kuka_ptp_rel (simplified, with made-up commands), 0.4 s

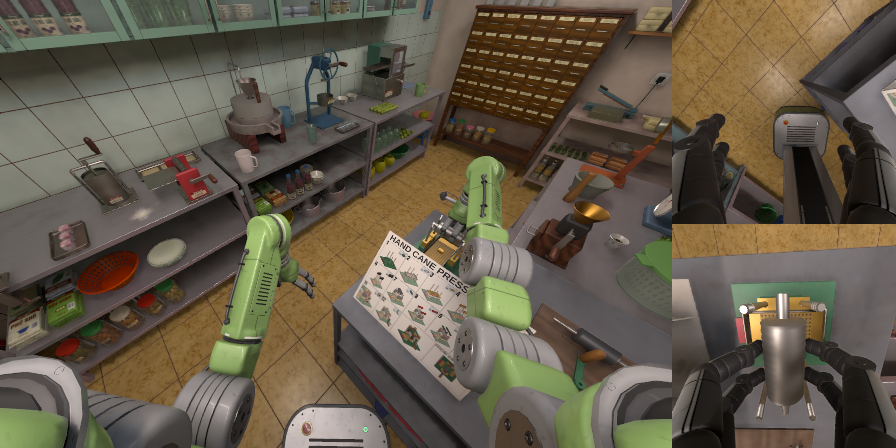R joints 20 47 34 20 44 -125 71, 648 -406 148, 0 0 -100, 68 -73 0, 40, tips 18 -28 146, 18 28 146, -18 28 146, -18 -28 146. L joints -8 -38 96 54 119 149 -143, 435 148 134, 0 0 -100, 0 -100 0, 126, tips 18 74 147, 18 -74 147, -18 -74 147, -18 74 147. Torso joints 722. Base. Camera 116 -2 750, 69 1 -72, 1 -100 0

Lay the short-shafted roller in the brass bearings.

R: PTP_REL {A1 0.03, A2 -0.11, A3 -6.44, A4 1.53, A5 -4.53, A6 7.78, A7 -4.59}
R: GRIP(24.8)
L: PTP_REL {A1 -0.02, A2 -0.05, A3 0.02, A4 0.04, A5 -0.01, A6 0.01, A7 0.02}
